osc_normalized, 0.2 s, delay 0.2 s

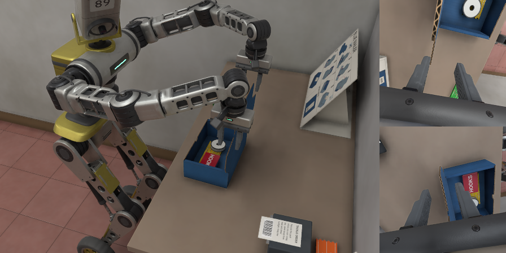R 580 -169 238, -4 4 -100, -100 -5 4, 40. L 545 143 239, -4 0 -100, -100 -5 4, 40. Base. Camera 833 -992 985, -32 71 -63, 91 41 -1

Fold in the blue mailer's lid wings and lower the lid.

[0.000, 0.000, 0.000, 0.000, 0.000, 0.000, 0.27, 0.007, 0.001, 0.001, 0.000, 0.000, 0.000, 0.27, 0.000, 0.000, 0.000]
